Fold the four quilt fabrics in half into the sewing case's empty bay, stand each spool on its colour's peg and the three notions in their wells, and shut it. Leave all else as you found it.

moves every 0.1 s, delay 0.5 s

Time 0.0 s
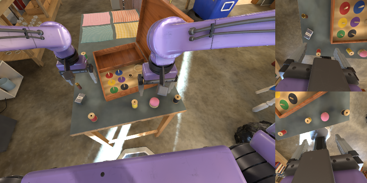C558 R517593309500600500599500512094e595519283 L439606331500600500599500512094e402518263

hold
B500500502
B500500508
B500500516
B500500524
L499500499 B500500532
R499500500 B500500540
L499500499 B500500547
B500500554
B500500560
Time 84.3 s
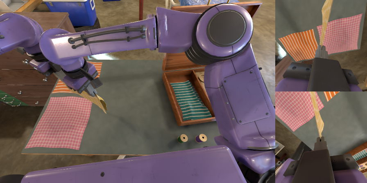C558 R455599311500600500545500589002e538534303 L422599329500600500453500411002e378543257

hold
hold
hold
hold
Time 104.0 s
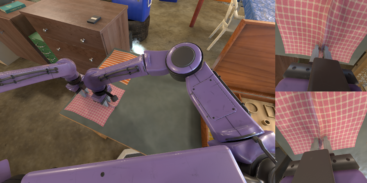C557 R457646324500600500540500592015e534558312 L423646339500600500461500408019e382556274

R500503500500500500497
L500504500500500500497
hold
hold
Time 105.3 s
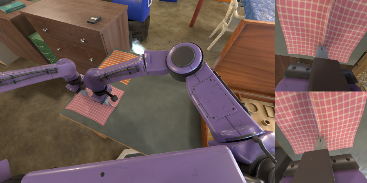C557 R458646324500600500540500592002e534558312 L423646339500600500461500408002e382556274

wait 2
R500497500 L500497500
R500490500 L500490500
R500479500500499500500 L500479500
R500470500 L500469500
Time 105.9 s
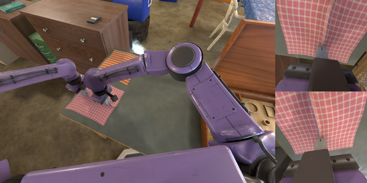C557 R458646324500600500540500592002e534558312 L423646339500600500461500408002e382556274

R501464499 L501463499
R501463500e507481497 L501462499
R500463500e507483497 L500463500
R500463500500500500500e506484497 L500463500
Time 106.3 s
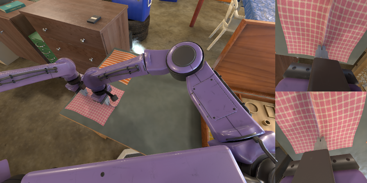C558 R458644323500600499540500592002e534557311 L423644338501600500461500408002e383555273

R500463499e506484496 L500463500
R501462499 L501463499
R502463497500501500500 L502463497500501500500
R502463495 L503463496500502500500e500489492
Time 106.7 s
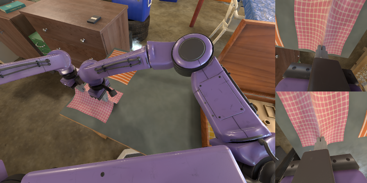C558 R458633323500600500539500592002e536552311 L423633338500600500461500408002e382551271

R504465492500502500500 L505464494500503500500e500490492
R505465490500503500500 L507465493500503500500e501490493
R506465488500503500500 L508465492500503500500e502488493
R506466488500503500500 L508466492500503500500e503487493
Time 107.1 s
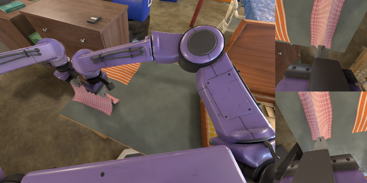C558 R458621323500600500539500592002e538546309 L423621338501600500461500408002e382546268

R505471490500503500500 L507471493e503489495
R504479492 L505478494499502500500
R503488495
R501494498 L501495499
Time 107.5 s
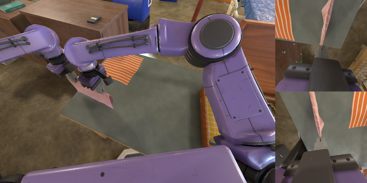C558 R459609321499600500542500591002e540539307 L425609336501600500458500409002e382543265

hold
hold
hold
hold
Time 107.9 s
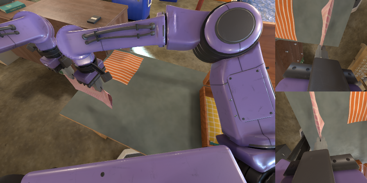C558 R461600318499600500544500590002e543534305 L427600334501600500456500410002e383539263

B500500498
B500500493
B500500485
B500500476
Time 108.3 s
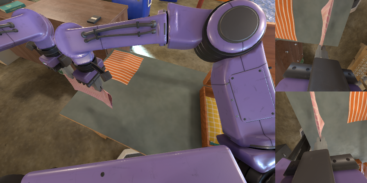C558 R461599317499600500544500590002e543533304 L427599334501600499455500410002e383539263

L502499500 B500500467
R502500500 B500500460
R502500500500501500500 B500500453
L501500500501501501500 B500500446
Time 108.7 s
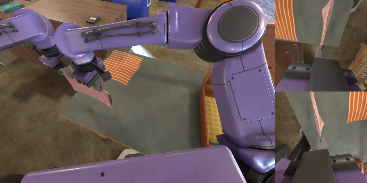C558 R461599317500600500544500590002e543533304 L427599334501600499455500410002e383539263

B500500439
L501500501 B500500433
L501500501500500500500 B500500428
B500500424
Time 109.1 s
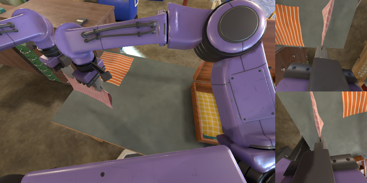C558 R461599317500600500544500590002e542533305 L427599334501600499455500410002e382539261

L501500500 B500500420
R501500500 B500500417
B500500414
B500500413
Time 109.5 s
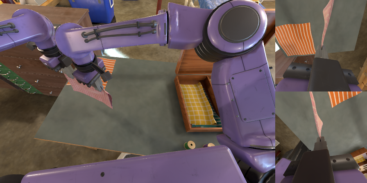C558 R461599317500600500545500589002e541533305 L428599334500600500455500411002e382538260

B500500412
B500500412
B500500413
B500500415
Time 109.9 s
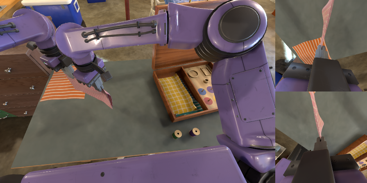C558 R461599317500600500545500589002e541533305 L428599334500600500455500411002e382538260

B500500418
B500500421
B500500425
B500500430
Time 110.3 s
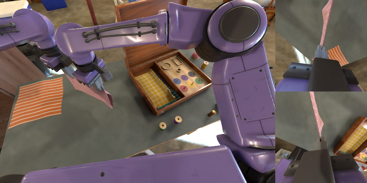C558 R461600317500600500545500589002e541533305 L428599334500600500455500411002e382538259

B500500435
B500500441
B500500448
B500500455
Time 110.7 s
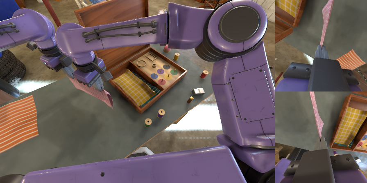C558 R461600317500600500545500589002e541533305 L428599334500600500455500411002e382538260

R499499499 L499499499 B500500463
B500500470
B500500479
L499500499 B500500487
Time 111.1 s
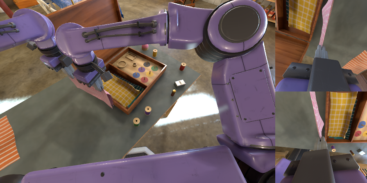C558 R461600317499600500545500589002e542533305 L428599334500600500455500411002e382538261

R499500500 L499500499
hold
hold
hold
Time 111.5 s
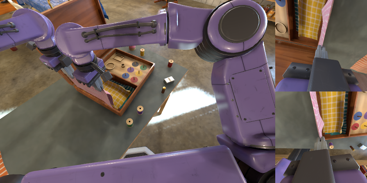C558 R461599317499600500545500589002e543533304 L428599334500600500455500411002e383538262

L500500500
hold
hold
hold
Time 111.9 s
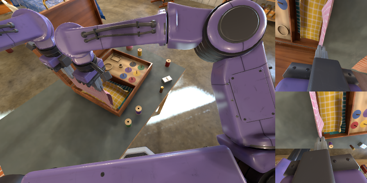C558 R461599317500600500545500589002e543533304 L427599334500600500455500411002e383538263

hold
hold
hold
hold
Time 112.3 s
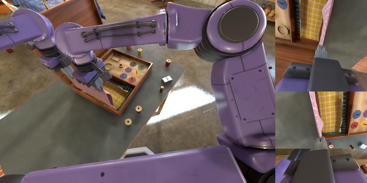C558 R461599317500600500545500589002e543533304 L427599334500600500455500411002e383539263

hold
hold
hold
hold
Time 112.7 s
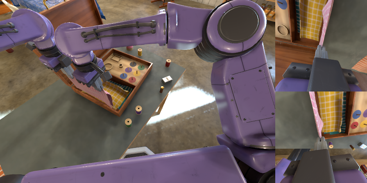C558 R461599317500600500545500589002e543533304 L427599334500600500455500411002e383539263

R503500504 L503500504
R506500508 L506500509
R510500514500501500500 L511500515500501500500
R513501519 L514500520
R514501521500502500500 L515501523500502500500
R515501522 L516501524
R515500522 L516501524
R515501522500501499500 L516501524501501500500
